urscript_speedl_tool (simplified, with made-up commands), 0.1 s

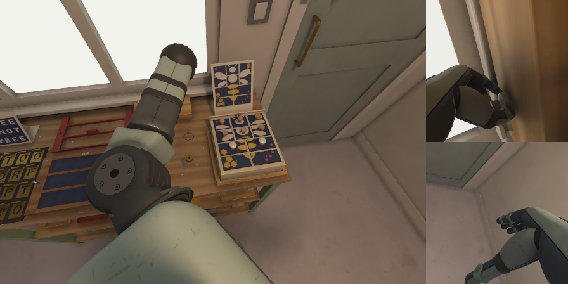R 518 355 -71, 0 100 0, 73 0 69, 81, tips 13 -10 103, 18 89 104, 3 90 105, -11 90 102. L -281 662 613, -70 70 17, -23 0 -97, 14, tips 13 -21 104, 13 -58 105, 5 -36 62, -8 -34 55. Base. Head 47 58. Camera 714, 0 85 52, 100 0 0

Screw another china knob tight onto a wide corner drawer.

right: speedl(in_tool([0.000, 0.000, 0.000, 0.00, 0.00, 0.00]), a=5)
right: rq_move(0)
right: set_thumb([0.000, 0.000, 0.000])
right: set_index([0.000, 0.000, 0.000])
right: set_middle([0.000, 0.000, 0.000])
right: set_ring([0.000, 0.000, 0.000])
left: speedl(in_tool([0.000, 0.000, 0.000, 0.00, 0.00, 0.00]), a=5)
left: rq_move(255)
left: set_thumb([0.011, -0.049, -0.032])
left: set_index([0.009, 0.048, -0.033])
left: set_middle([0.000, 0.000, 0.000])
left: set_ring([0.000, 0.000, 0.000])
set_base([0.000, 0.000, 0.00])
set_head([0.00, 0.00])
